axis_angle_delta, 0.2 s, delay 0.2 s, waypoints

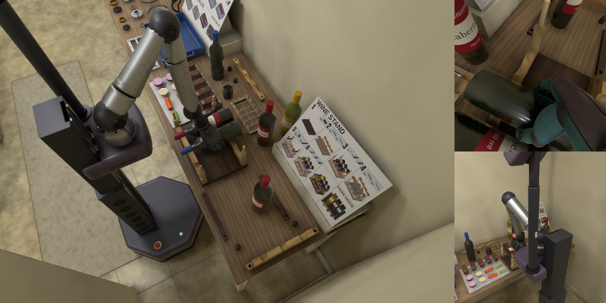R 435 -40 75, 32 37 -87, 5 -93 -37, 64, tips 16 11 125, 21 91 125, 3 88 126, -13 87 122, -27 98 106. Base. Camera 165 -731 1255, 20 44 -87, 89 -45 -2

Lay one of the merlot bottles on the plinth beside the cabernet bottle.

position: 0.0 0.0 0.0; rotation: -0.31 -0.65 0.70 0.5; gripper: 8.8; thumb: 0.0 -1.4 -0.1; index: 0.0 1.0 0.0; middle: 0.0 0.9 0.0; ring: 0.0 0.8 0.0; little: 0.0 0.5 -0.2
base: 0.0 0.0 0.0
